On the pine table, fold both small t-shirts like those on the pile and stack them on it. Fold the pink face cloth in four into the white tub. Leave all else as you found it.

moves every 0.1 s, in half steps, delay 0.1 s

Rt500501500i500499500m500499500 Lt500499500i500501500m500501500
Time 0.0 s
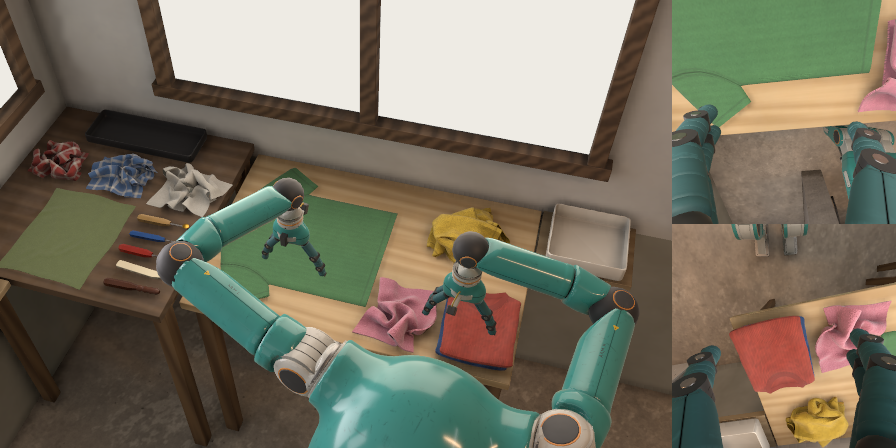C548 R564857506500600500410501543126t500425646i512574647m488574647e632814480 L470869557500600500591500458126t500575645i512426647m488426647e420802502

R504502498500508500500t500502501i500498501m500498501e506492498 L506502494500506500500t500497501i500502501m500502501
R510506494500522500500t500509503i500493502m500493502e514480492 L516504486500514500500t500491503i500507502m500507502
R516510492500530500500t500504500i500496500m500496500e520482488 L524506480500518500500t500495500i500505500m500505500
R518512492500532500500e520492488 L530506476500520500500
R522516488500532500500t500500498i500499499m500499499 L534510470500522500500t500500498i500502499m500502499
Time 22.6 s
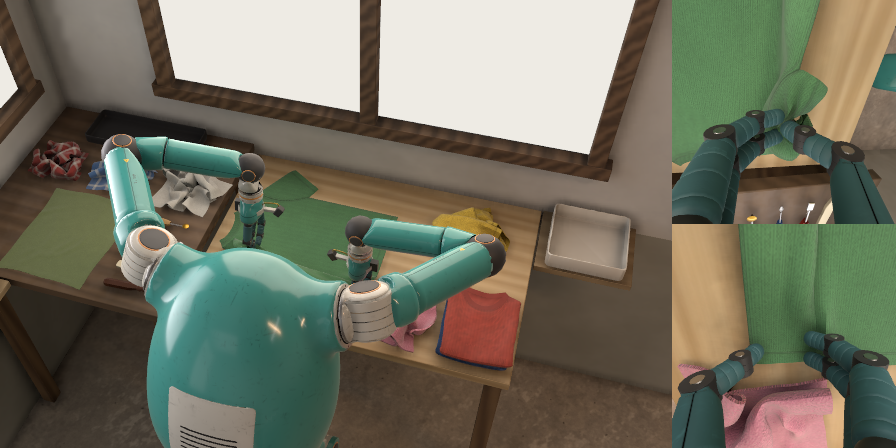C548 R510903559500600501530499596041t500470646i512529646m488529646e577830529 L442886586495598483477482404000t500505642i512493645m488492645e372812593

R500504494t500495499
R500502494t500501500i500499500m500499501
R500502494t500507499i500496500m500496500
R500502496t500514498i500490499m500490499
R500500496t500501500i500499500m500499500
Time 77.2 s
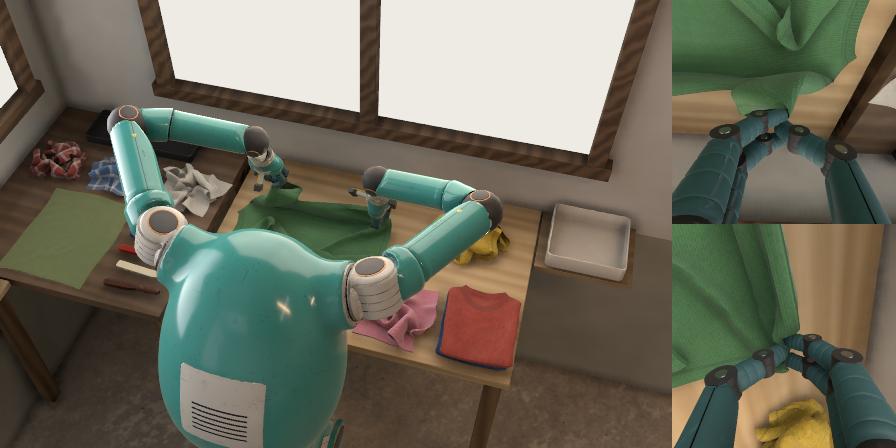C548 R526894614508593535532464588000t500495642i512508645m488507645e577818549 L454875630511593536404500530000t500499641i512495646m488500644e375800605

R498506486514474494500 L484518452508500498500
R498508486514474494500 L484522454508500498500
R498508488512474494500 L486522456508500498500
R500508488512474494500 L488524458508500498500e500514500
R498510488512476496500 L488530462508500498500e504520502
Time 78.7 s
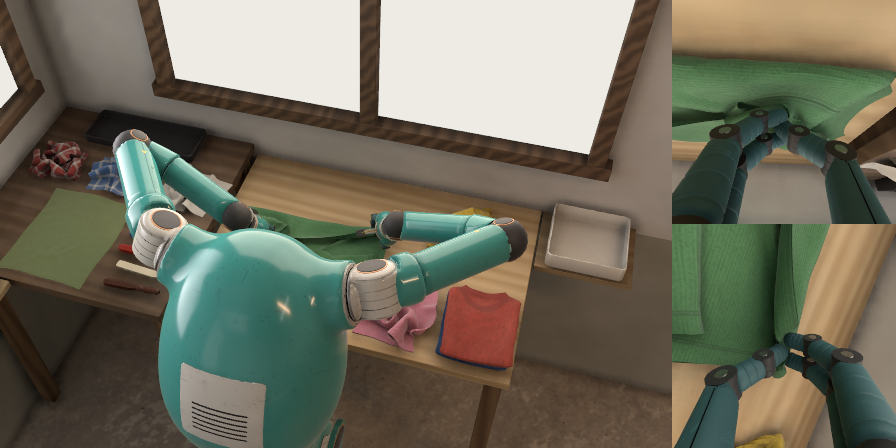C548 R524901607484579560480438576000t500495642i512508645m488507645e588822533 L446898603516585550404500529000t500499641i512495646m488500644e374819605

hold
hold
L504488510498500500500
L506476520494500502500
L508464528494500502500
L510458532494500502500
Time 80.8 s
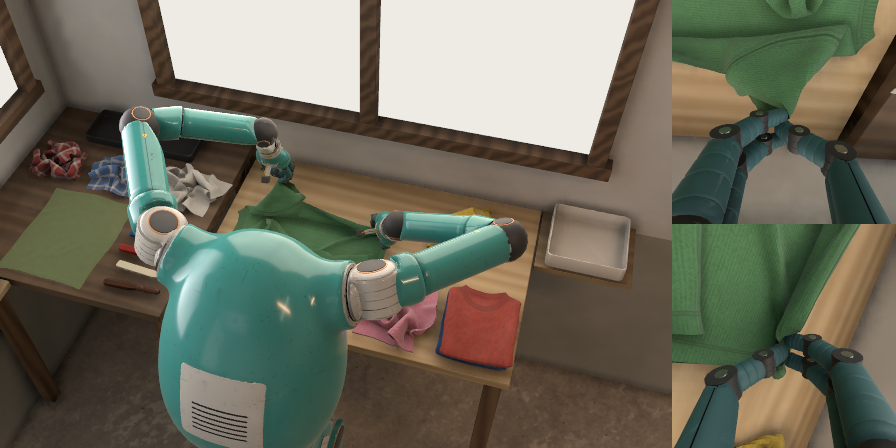C548 R524901606484579560480438576000t500495642i512508645m488507645e588822533 L458881642509595529404500529000t500499641i512495646m488500644e382804608

L508522532496500502500
L502508508
L496496484502500498500e490488496
L490488470506500498500
L488486464506500498500
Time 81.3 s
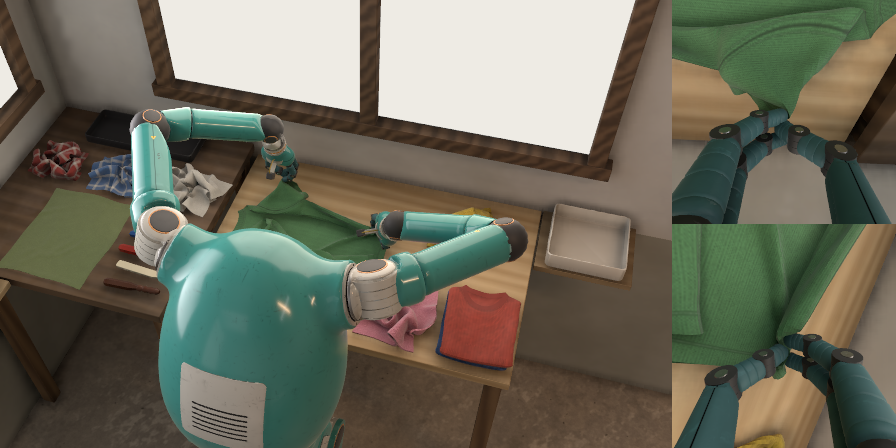C548 R524901607484579560480438576000t500495642i512508645m488507645e588822533 L459885646509596527404500529000t500499641i512495646m488500644e386806609

L486488460504500500500
L488488458504500500500
L486496456506500498500
L484502454508500498500
L484506452508500498500
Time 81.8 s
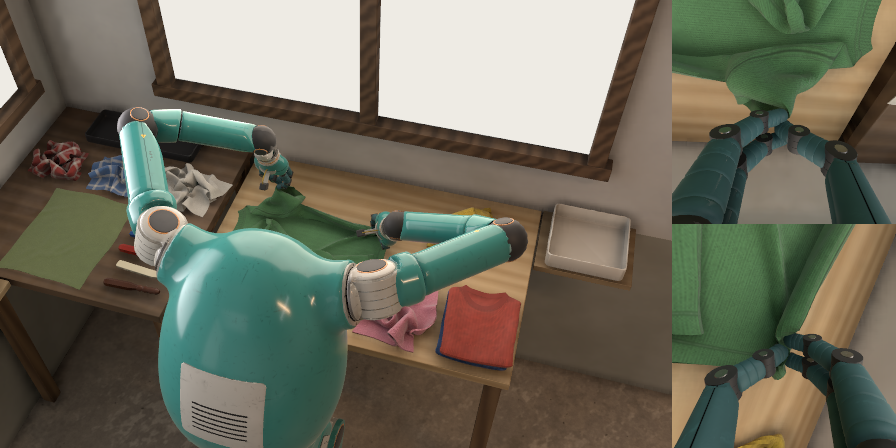C548 R524901606484579560480438576000t500495642i512508645m488507645e588822532 L456882636510594532404500529000t500499641i512495646m488500644e379803607

L484508452508500498500
L484510452508500498500
L486512456508500498500
L488518460508500498500
L488526464508500498500e496514500
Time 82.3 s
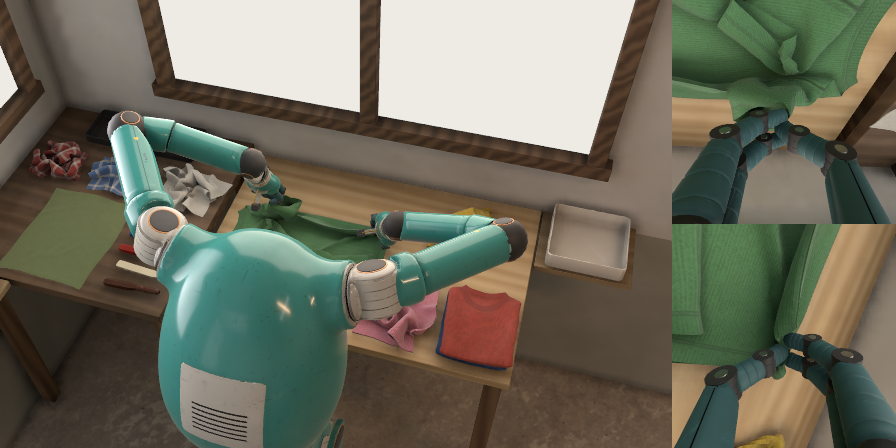C548 R524901606484579560480438576000t500495642i512508645m488507645e588822532 L452884623512591540404500529000t500499641i512495646m488500644e374805605

L490532468508500498500
L490536468508500498500
L490538468508500498500
L490536472508500498500
L494530476508500498500
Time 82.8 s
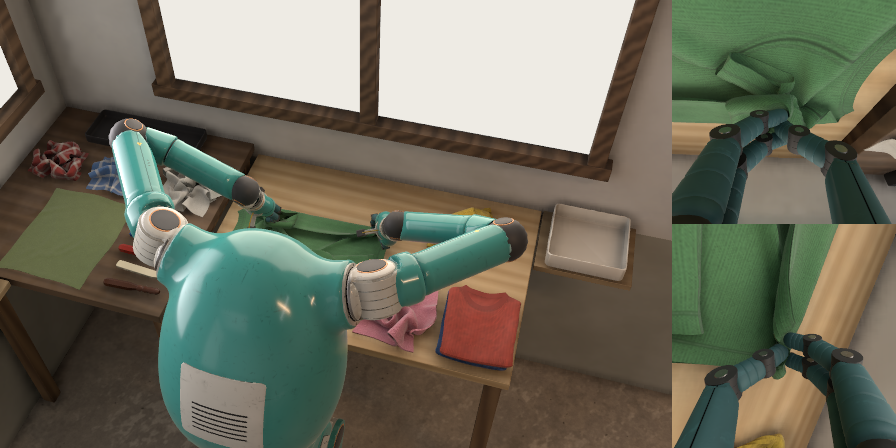C548 R524901606484579560480438576000t500495642i512508645m488507645e588822533 L449894614514587547404500529000t500499641i512495646m488500644e374814605

L494524482506500498500
L496514490504500498500
hold
hold
hold
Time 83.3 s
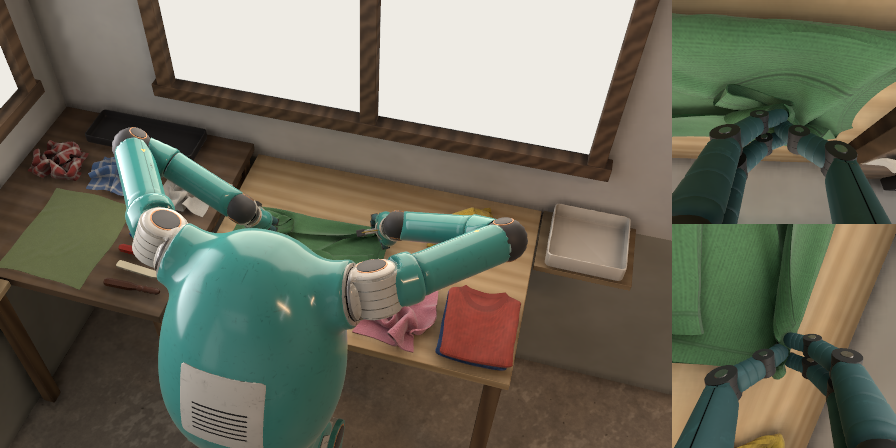C548 R524901607484579560480438576000t500495642i512508645m488507645e588822533 L448898610516585550404500529000t500499641i512495646m488500644e374818605

hold
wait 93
R500500500496500498500t500514492i500486493m500486493 Lt500488493i500514493m500510495
R500498500490500498500t500506497i500493497m500493497 Lt500497498i500507496m500503498
R500498500488500498500t500495502i500502500m500502500 Lt500510503i500496500m500491502
R498498500488500496500t500489503i500506501m500507501 L500500498t500512504i500494501m500490502
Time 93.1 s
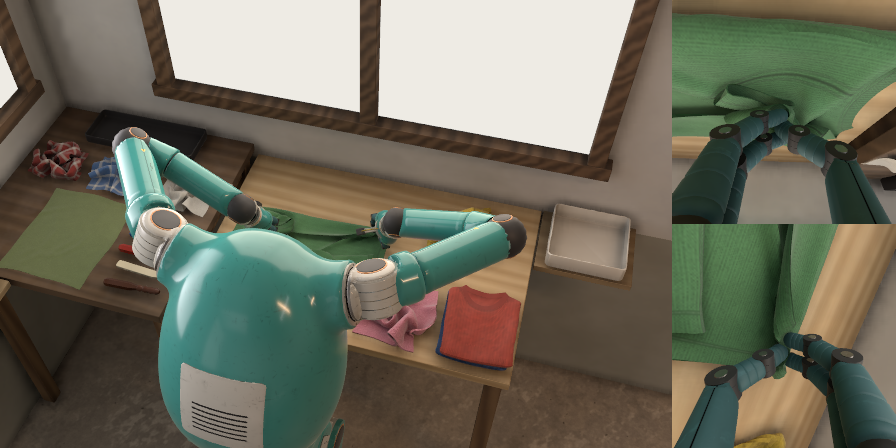C548 R524900606485582555479443579000t500495642i512508646m488507645e587820535 L448898610516585550404500529000t500500642i512497644m488498644e374818605

R498498500488500496500t500487503i500509501m500510501 Lt500517504i500486502m500486502
R500498498488500498500t500491502i500507501m500507501 Lt500510503i500493502m500492502
R500500498490500498500t500494501i500506501m500506501 Lt500510501i500491501m500490501
R500500498488500496500i500503500m500503500 L498500498i500494500
R500500496482500494500t500498500 L496500492494500502500t500505500
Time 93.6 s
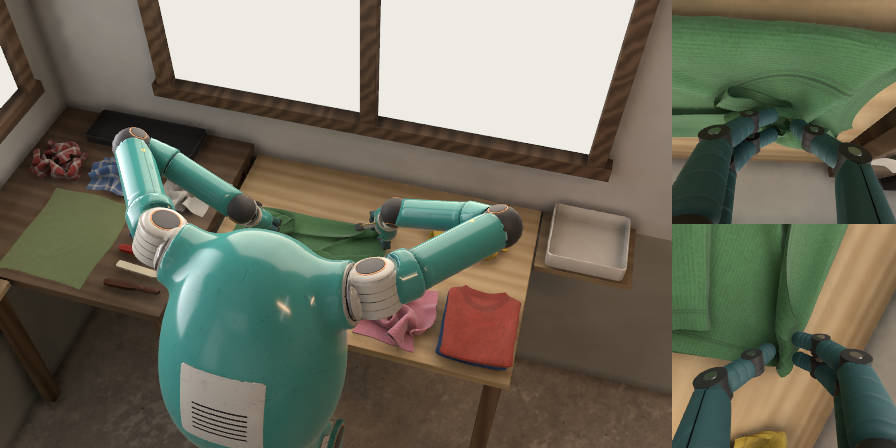C548 R524900606488588546478452585018t500482646i512517647m488517647e585816539 L448898610516585550404500529017t500518646i512484647m488484647e374818605

R500500490478500494500 L496498486488500504500
R500500486476500494500e482474526 L496496482484500504500
R500498484476500494500 L494498478484500506500
R500498482474500494500 L492498476484500506500
R500500478474500494500 L492496476484500504500
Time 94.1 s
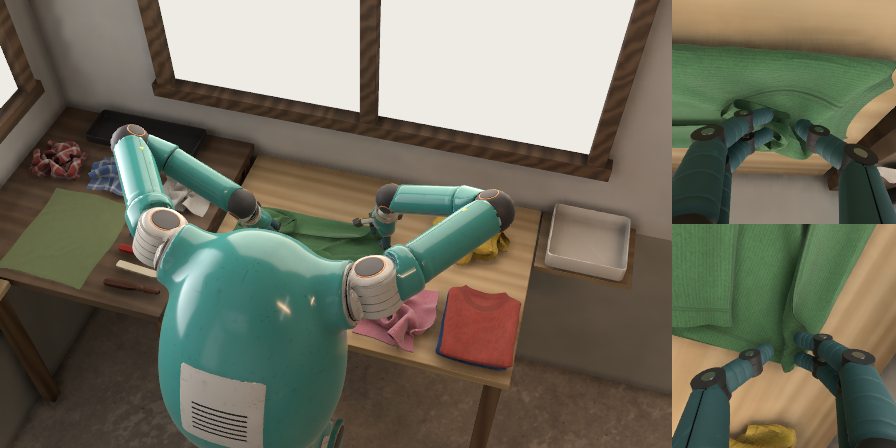C548 R524900602493596528476471593020t500481646i512518646m488518646e581811544 L446897605512591540404500529021t500520645i512481646m488481647e374815605

R500500478474500494500 L494496480484500504500
R500498478476498494500t500499500i500501500m500501500 L496496486484500504500
R500492478484492494500 L496486496486492502500e500476500
R500482476492486496500t500498500i500502500m500502500 L496476504486486500500
R500472472494484498500 L496468508486482500500
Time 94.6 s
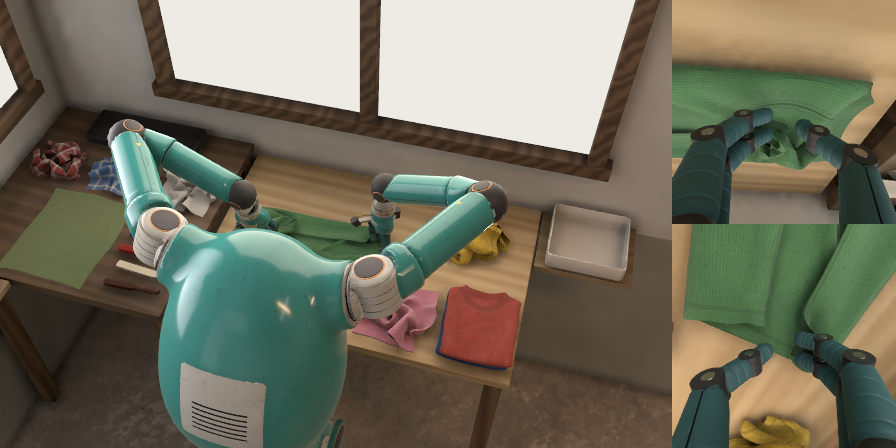C548 R524899596497600509471490595021t500480646i512518647m488518646e578809548 L445895601508596527403501526022t500520645i512481646m488481647e373811605

R500462472494484498500t500498500i500502500m500502500 L496462512488482500500
R498462472494484496500 L496460514488482500500
R500460472494484496500t500498500i500502500m500502500e504468488 L494458512488482500500
R500460474494482498500 L496458512488482500500
R498462476496482498500t500498500i500502500m500502500 L496462512486482500500
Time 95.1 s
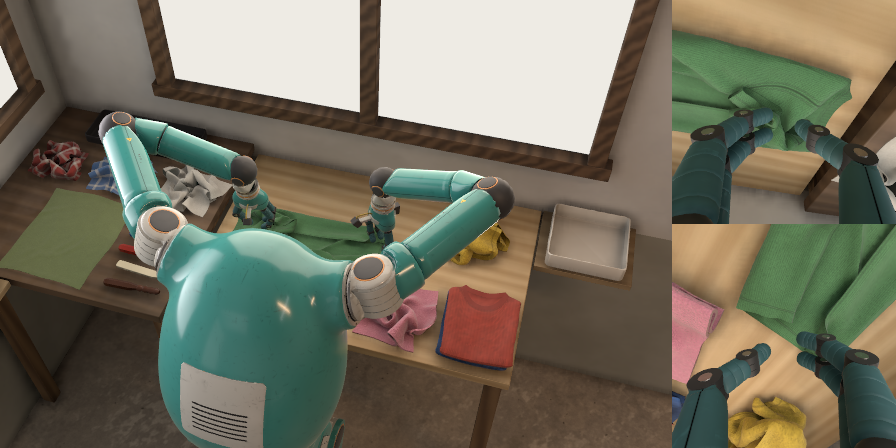C548 R524888587499600503455496589027t500477646i512521647m488521646e580801544 L443883605504599516400503507022t500520645i512481646m488481647e370802603

R498472480494484498500i500502500m500502500 L496470512486482500500
R500476484494486498500 L496474510488482500500
R500486492496490498500 L498486504
L500494502498496500500
hold
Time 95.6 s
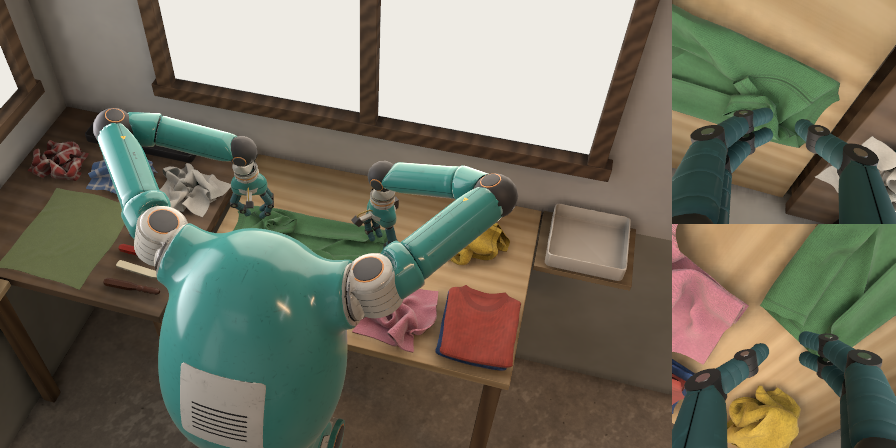C548 R524883584500600500446500584030t500476646i512523647m488523647e580798543 L442878606503600508400503495022t500520645i512481646m488481647e368799602

hold
L502506510498500502500
L502510520496500502500t500501500
L504514530496500502500
L504514536496500500500
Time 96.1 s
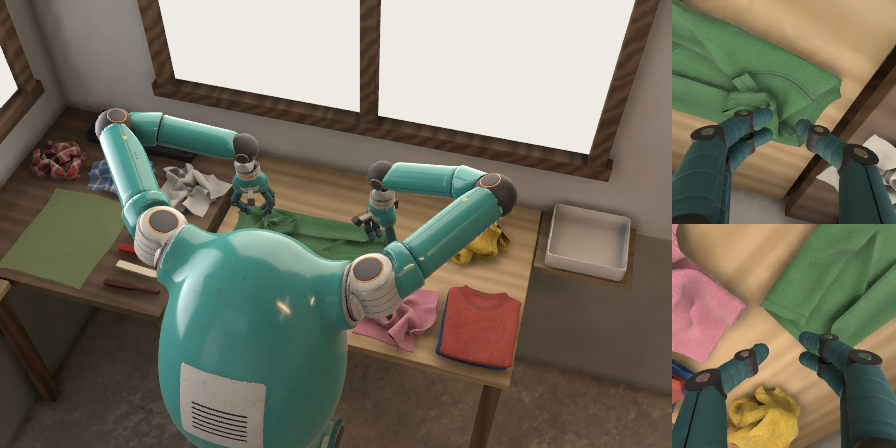C548 R524883584500600500446500584030t500476646i512523647m488523647e580798543 L443879609502600506400502495022t500520645i512481646m488481647e369800602

L506516540496500500500
L506518542496500502500i500499500m500499500
L506518542496500502500
L504516540496500502500
L504512532496500500500
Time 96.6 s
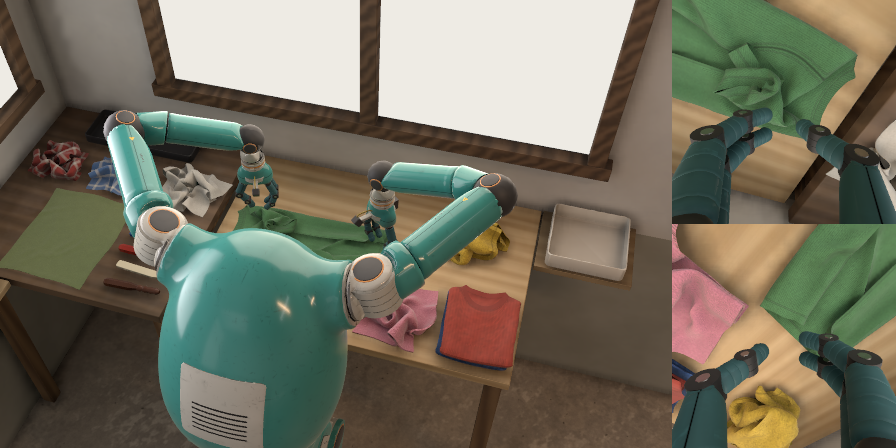C548 R524883584500600500446500584030t500476646i512523647m488523647e580798543 L444884620501600502400501495023t500521645i512480646m488481647e373804604

L504510524496500500500
L504506514
hold
hold
hold
L500500502500484500500e506494502
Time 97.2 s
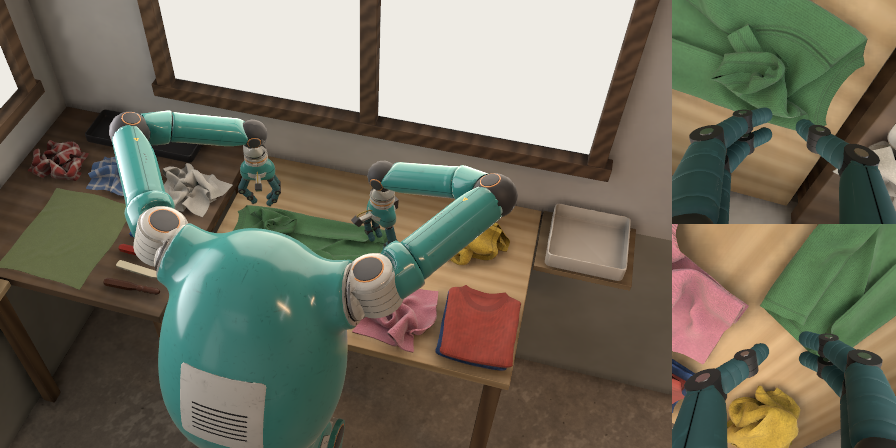C548 R524883584500600500446500584030t500476646i512523647m488523647e580798543 L445886625500600500400500495023t500521645i512480646m488480647e375806605

L502502502500470500500
L506504500500462500500
L506506500500462500500t500501500i500499500m500499500
L506508500500462500500
L508508500500462500500
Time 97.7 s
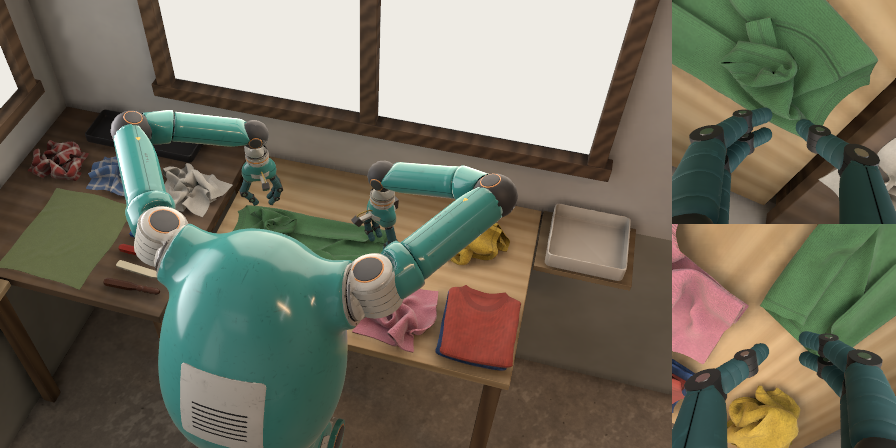C548 R524883584500600500446500584030t500476646i512523647m488523647e580798543 L446887625500600500405500470024t500521645i512480646m488480647e376805606

L510506500500462500500
L510508502500462500500t500501500m500499500
L508508502500462500500e512500504
L508508502500462500500
L508508500500464500500
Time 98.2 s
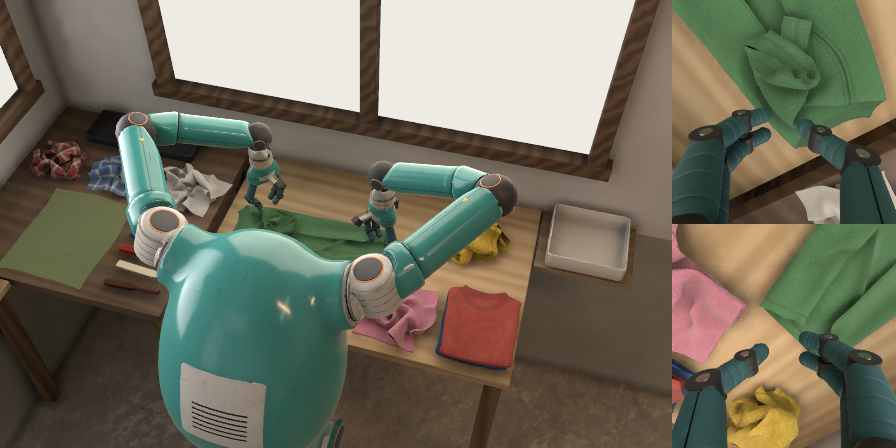C548 R524883584500600500446500584030t500476646i512523647m488523647e580798543 L448889625500600500421500438026t500522646i512479647m488479647e379807607

L508512500500464500500i500499500
L508510500500462500500
L506510502500462500500
L506510502500462500500
L504512500500466500500
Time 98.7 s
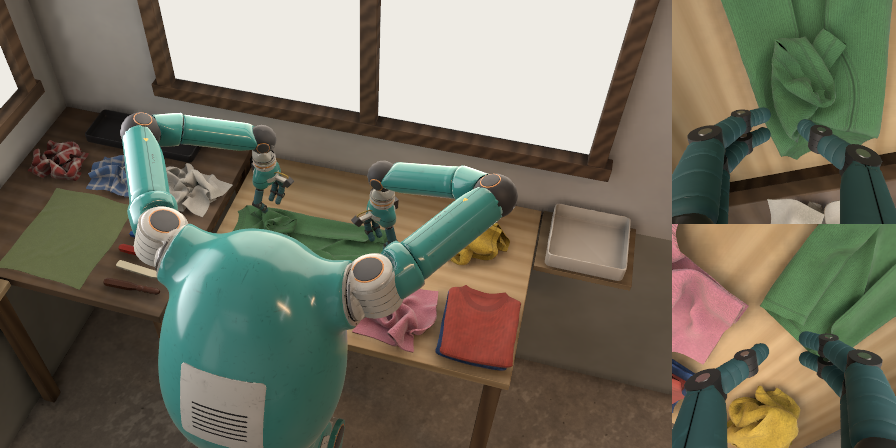C548 R524883584500600500446500584030t500476646i512523647m488523647e580798543 L450891625500600500447500415027t500522646i512478647m488479647e381808608

L502514500502478500500
L500518500
L500522498
L500524498e506506502
L500520500
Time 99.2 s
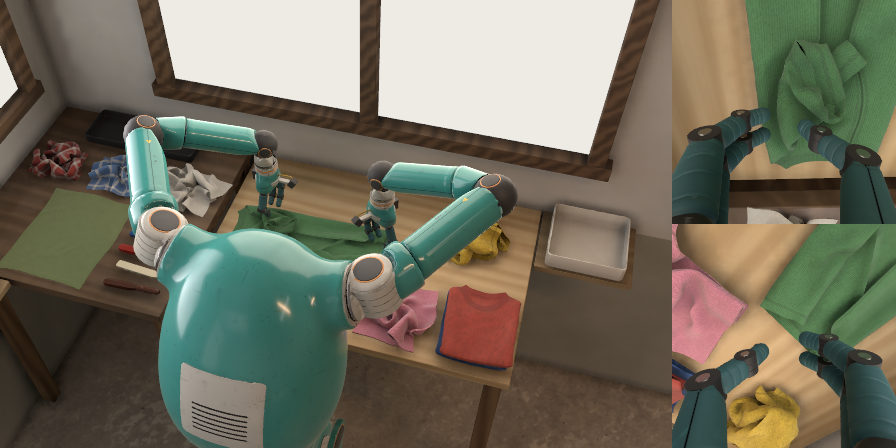C548 R524883584500600500446500584030t500476646i512523647m488523647e580798543 L451896625500600500463500407027t500522646i512478647m488479647e382811608

L500514500
L500510500
L500504500
hold
hold
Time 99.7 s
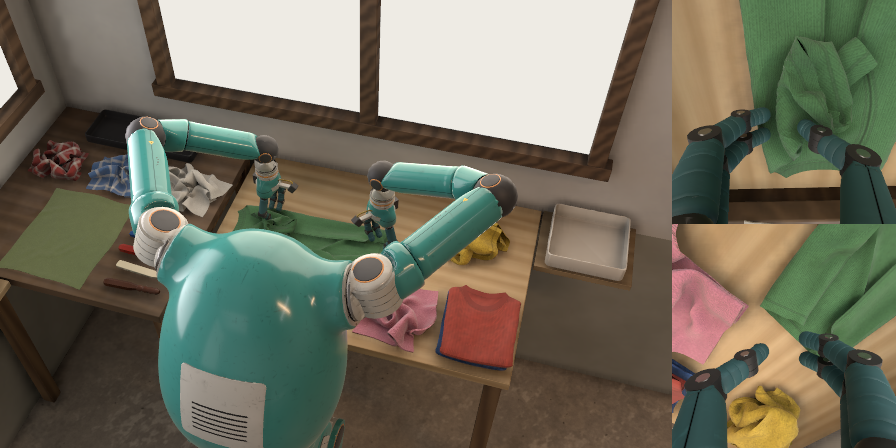C548 R524883584500600500446500584030t500476646i512523647m488523647e580798543 L451899625500600500462500407027t500522646i512478647m488479647e383812608

Lt500498499i500501499m500502499
Lt500494499i500504499m500505499
Lt500499500i500501500m500501500
Lt500494498i500505499m500505499
Lt500499501i500501501m500501501
Lt500496499i500502499m500503499
Lt500491497i500506498m500507498
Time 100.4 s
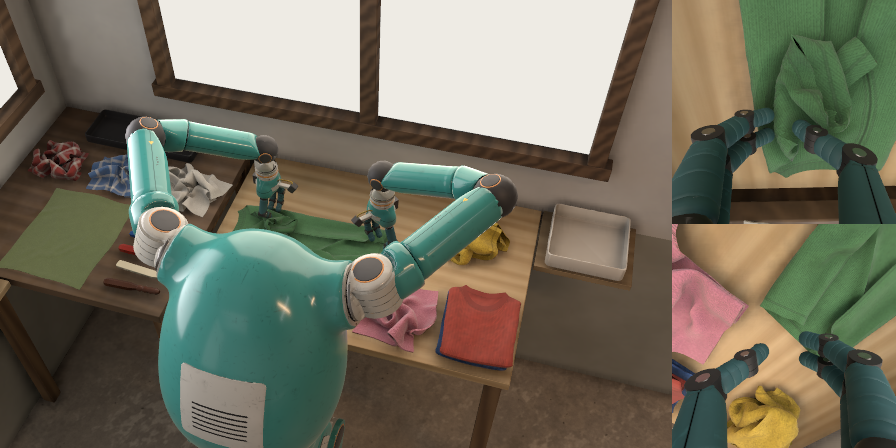C548 R524883584500600500446500584030t500476646i512523647m488523647e581798543 L451899625500600500462500407017t500517645i512482646m488483646e383812608

Lt500501500i500501500m500499500
Lt500501501i500499501m500500501
Lt500497500i500502500m500503500
Lt500489496i500507498m500509497
Lt500489495i500509497m500509496
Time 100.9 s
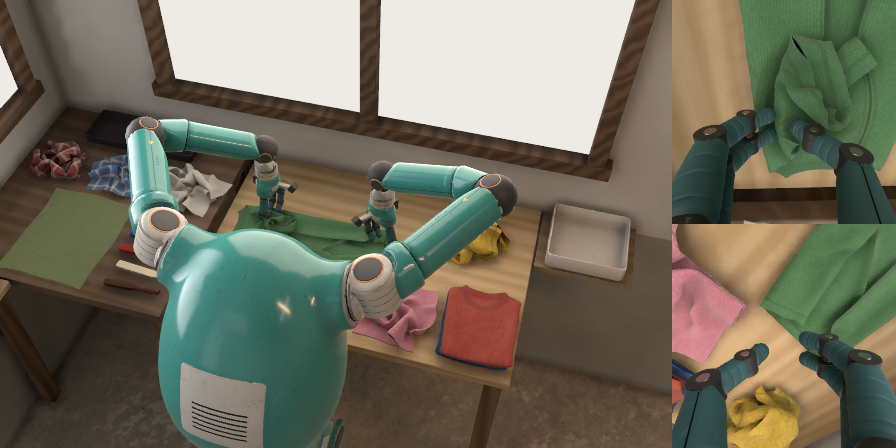C548 R524883584500600500446500584030t500476646i512523647m488523647e580798543 L451899625500600500462500407010t500513644i512485646m488486646e383812608

Lt500485493i500513495m500513495
Lt500487493i500512495m500512495
Lt500488494m500511496
Li500509497m500511496
Lt500488494
Li500510496m500512495
Lt500487494
Li500510496
Lt500487493
Lt500487493i500511495m500513494
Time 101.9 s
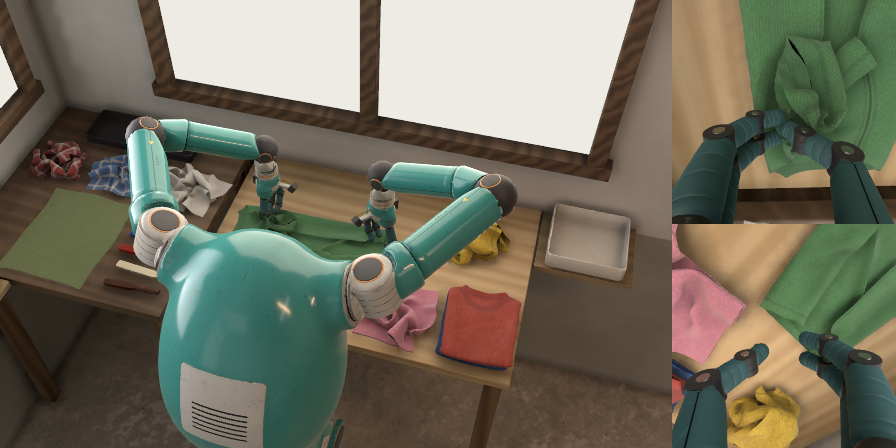C548 R524883584500600500446500584030t500476646i512523647m488523647e580798543 L451899625500600500462500407000t500504642i512493644m488493645e383812608

Lt500486493
hold
Lm500514494
Li500512495
Lt500486492
hold
Lm500515493
hold
L500498496i500513494
L498496490504500498500
L496492484508500498500
L494490478510500498500
L494490476510500498500
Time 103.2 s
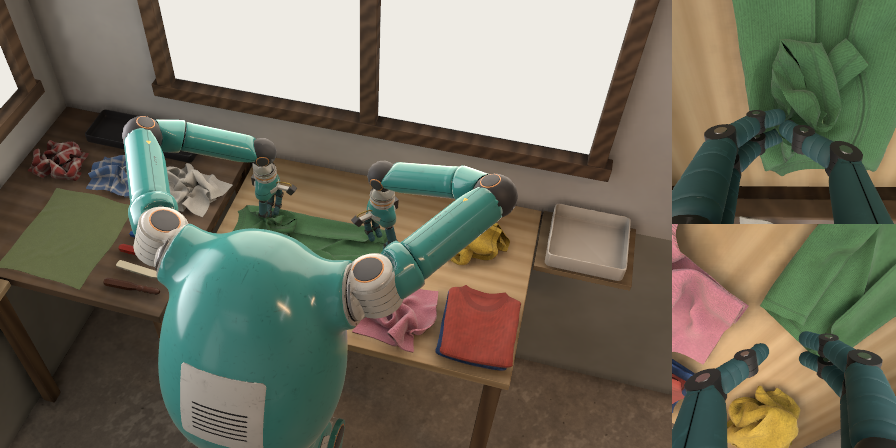C548 R524883584500600500446500584030t500476646i512523647m488523647e580798543 L450898622501600504462504407000t500504642i512493644m488493645e381811608

L494490474508500496500
L496490476508500496500
L496490480508500498500
L498494486506500498500
L498498494t500485492
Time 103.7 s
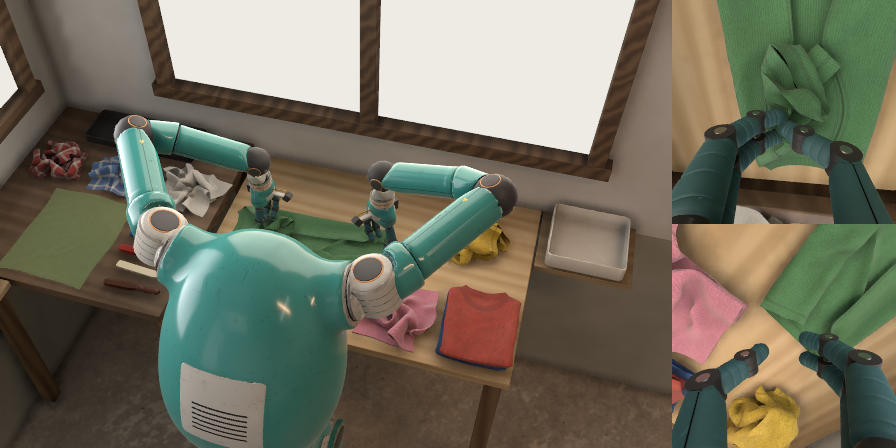C548 R524883584500600500446500584030t500476646i512523647m488523647e581798543 L449895617504599512462513408000t500504642i512493644m488493645e377809607

L498500498502500500500
hold
hold
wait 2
L500506504494500502500
L500512508490500504500
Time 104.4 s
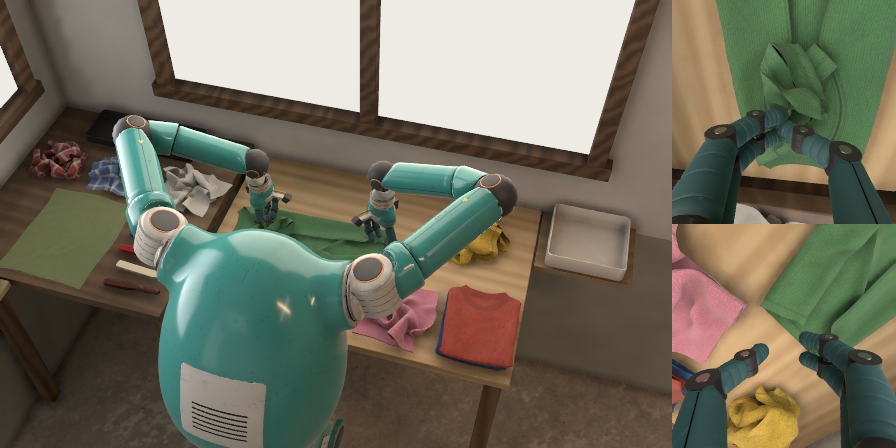C548 R524883584500600500446500584030t500476646i512523647m488523647e580798543 L449895616504599513463514408000t500503642i512493645m488493645e377809606

L500516512488500504500
L500516512488500504500
L500516510488500504500
L500512508490500502500m500515493
L500508504494500502500t500490495i500509496m500511495
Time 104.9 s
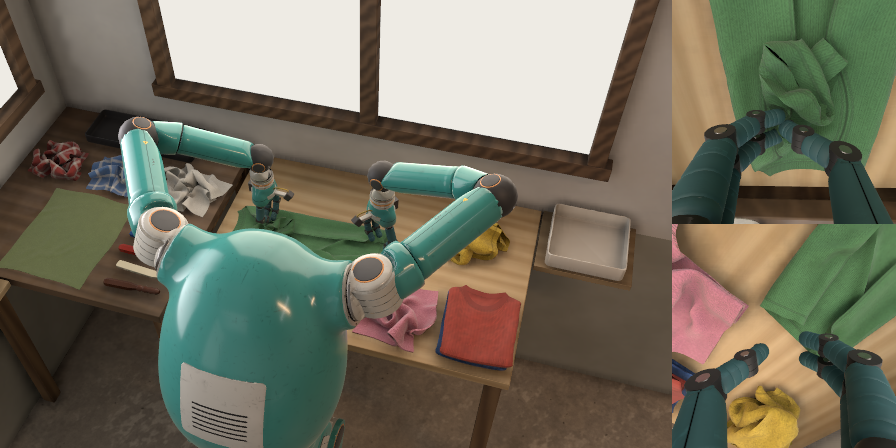C548 R524883584500600500446500584030t500476646i512523647m488523647e580798543 L449899619501600503462503407000t500503642i512493645m488493645e379812607

Lt500502500i500501500m500501499
Lt500510503i500494502m500495501
Lt500512503i500493502m500494501
Lt500511503i500493502m500493502
Lt500507501i500494501m500494501
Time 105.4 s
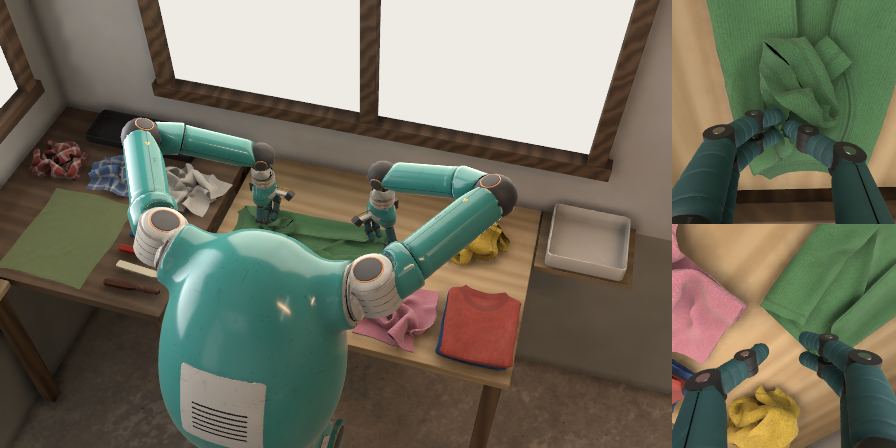C548 R524883584500600500446500584030t500476646i512523647m488523647e580798543 L449900619500600500462500407007t500513645i512488646m488489646e380812608

hold
hold
hold
Lt500503500i500497500m500497500
hold
hold
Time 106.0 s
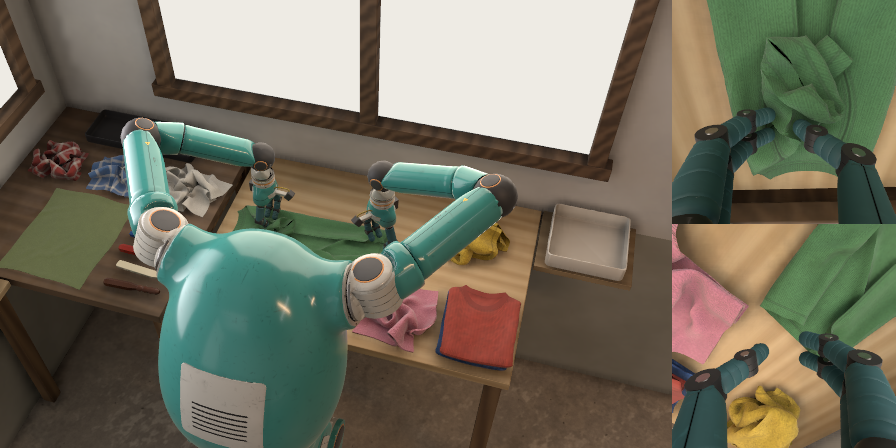C548 R524883584500600500446500584030t500476646i512523647m488523647e580798543 L449900619500600500462500407020t500519645i512482647m488482647e380812608

hold
L500498500
L498490492e496486498
L494480484m500499500
L492472476
L490468472
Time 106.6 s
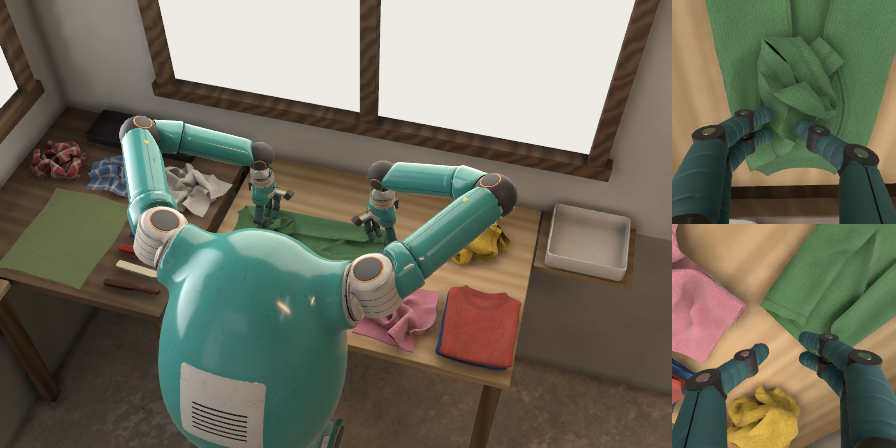C548 R524883584500600500446500584030t500476646i512523647m488523647e580798543 L448898617500600500462500407022t500520645i512481647m488481647e379810607

L490462472
L492464472498500500500t500501501i500499500
L492468476t500501501
L494476482t500501500
L496486490
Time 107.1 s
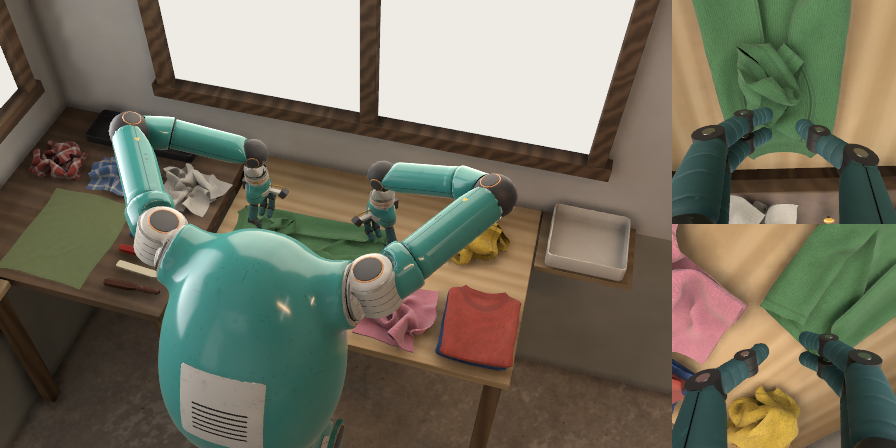C548 R524883584500600500446500584030t500476646i512523647m488523647e580798543 L445888610500600500462500407023t500521646i512480647m488480647e374804605

hold
hold
hold
L508504502500510500500
L514510504500520500500
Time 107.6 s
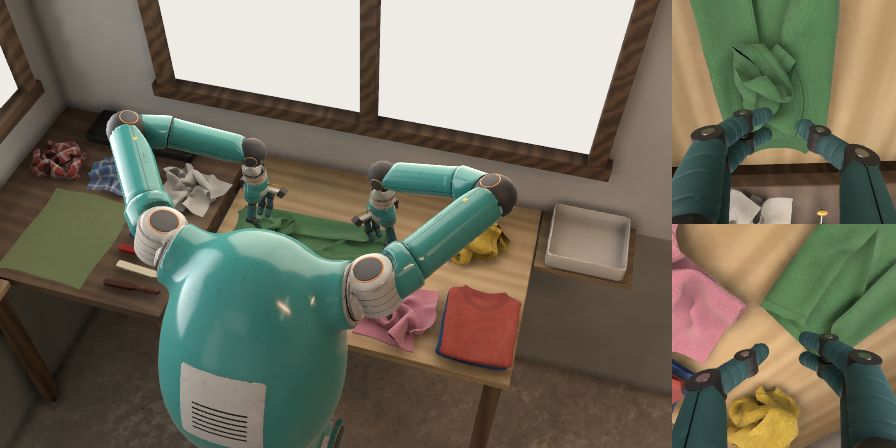C548 R524883584500600500446500584030t500476646i512523647m488523647e580798543 L446887609500600500460500408024t500521645i512480647m488480647e375804605

L520514506500524500500
L524516508500524500500
L524516510500524500500
L524516510500522500500e524506508
L522514508500522500500e524504508
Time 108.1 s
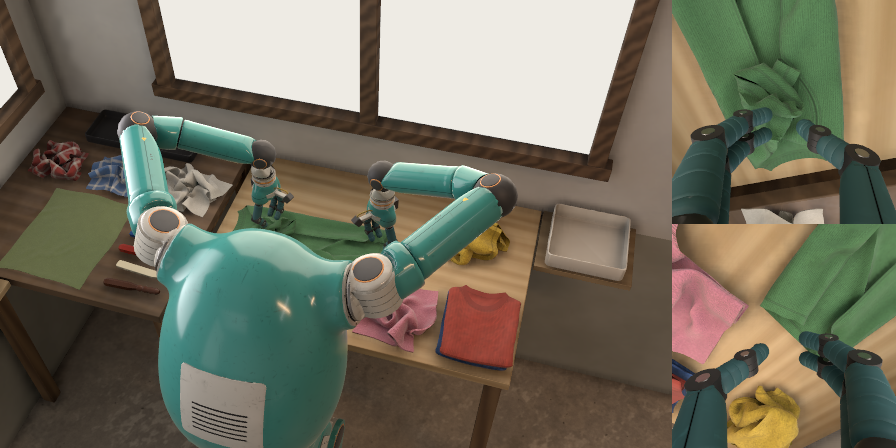C548 R524883584500600500446500584030t500476646i512523647m488523647e580798543 L451891611500600500443500418024t500521645i512480647m488480647e380807607

L516510506500522500500e518504506
L508508502500514500500
R500498500
hold
hold
L500506500
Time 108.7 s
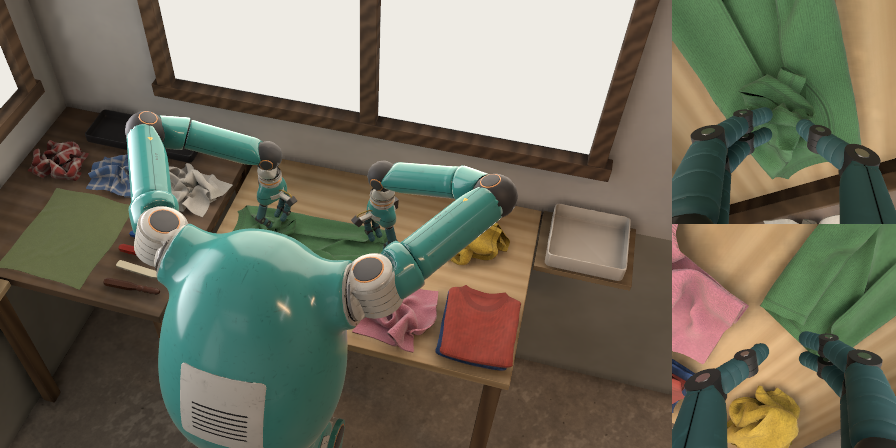C548 R524883584500600500446500584030t500476646i512523647m488523647e581798543 L454893612500600500433500426024t500521645i512480647m488480647e384808608

L502514500
L502522500
L502524500
L502522500
L502518500
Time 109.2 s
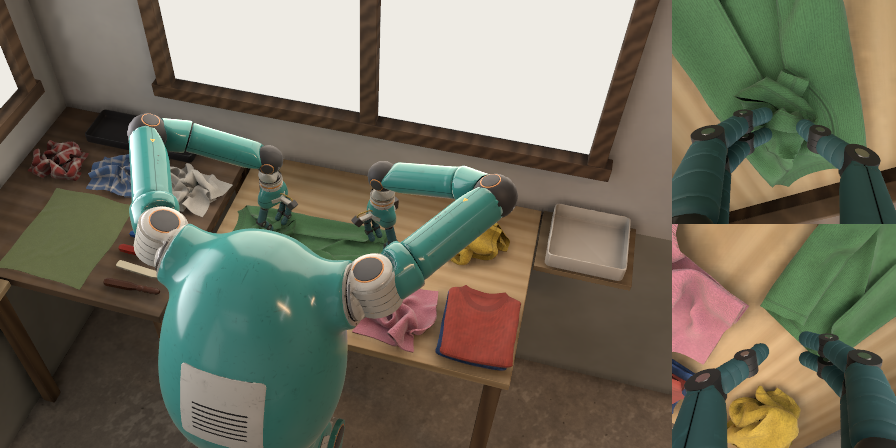C548 R524883584500600500446500584030t500476646i512523647m488523647e581798543 L455897612500600500433500426024t500521645i512480647m488480647e385811609

L502510500
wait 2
L500500500
Li500501500m500501500
L500502500t500496499i500504499m500504499
Lt500491497i500508497m500508497
Lt500484494i500513496m500513496
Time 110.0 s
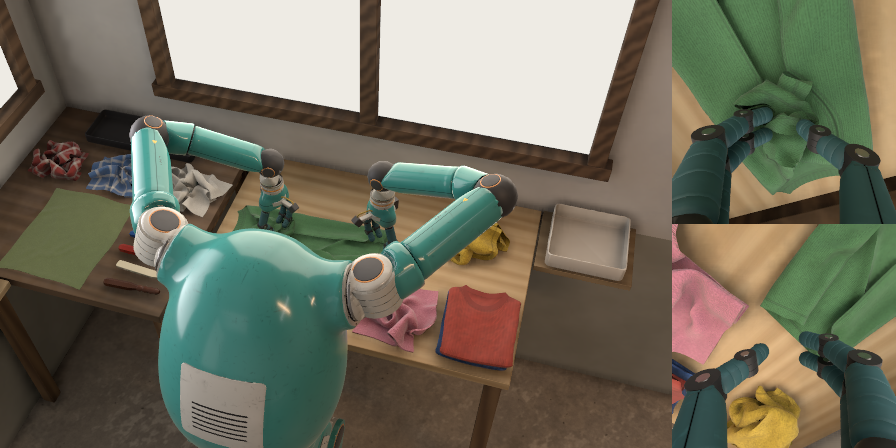C548 R524883584500600500446500584030t500476646i512523647m488523647e581798543 L455899612500600500433500426020t500520645i512482647m488482646e385812609

Lt500480491i500516494m500516494
Lt500484493i500514495m500513495
Lt500488495i500511496m500511496
hold
Li500511496
Lt500488495m500511496
Lt500488494i500512495
Lm500512495
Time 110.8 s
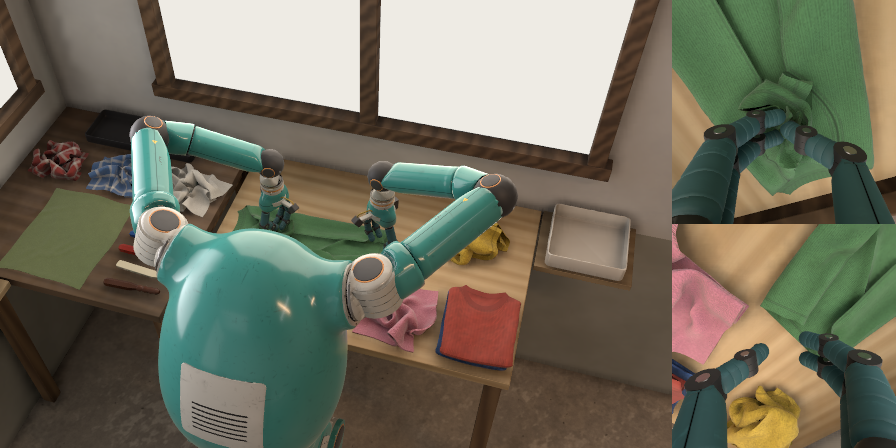C548 R524883584500600500446500584030t500476646i512523647m488523647e581798543 L455899612500600500433500426000t500505641i512493644m488494644e385812609

Lt500487493i500513494
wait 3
L498494498504498498500
L494488494506494498500
L492482490508492498500
L490480490508492498500
L490480488508492496500
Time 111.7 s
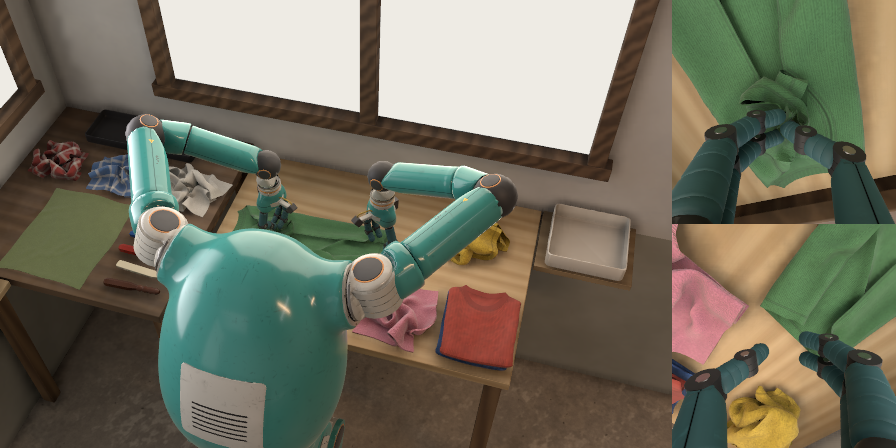C548 R524883584500600500446500584030t500476646i512523647m488523647e581798543 L454896610501600504436504423000t500505641i512493644m488494644e383810608

L490484486506492496500
L488492484506492498500
L486500480506492498500
L484506476508492498500
L484506474508492498500
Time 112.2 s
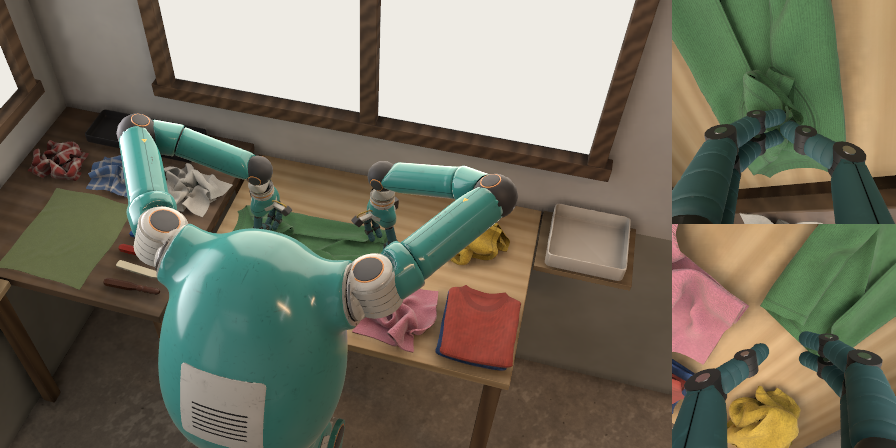C548 R524883584500600500446500584030t500476646i512523647m488523647e581798543 L450894606504599512443512419000t500505641i512494644m488494644e378809607

L484506476506492498500e490498496
L488506482506494496500
L494502490504496498500
hold
hold
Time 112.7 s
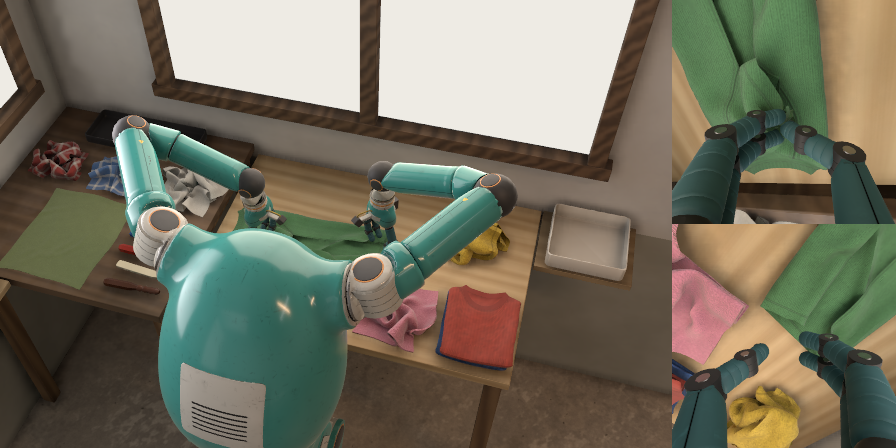C548 R524883584500600500446500584030t500476646i512523647m488523647e580798543 L447895602505599516447516417000t500505641i512494644m488494644e376809606

hold
L500508500
L498516502
L496520502
L498518500t500489495i500511496m500511496
L498512498t500492497i500508497m500508497
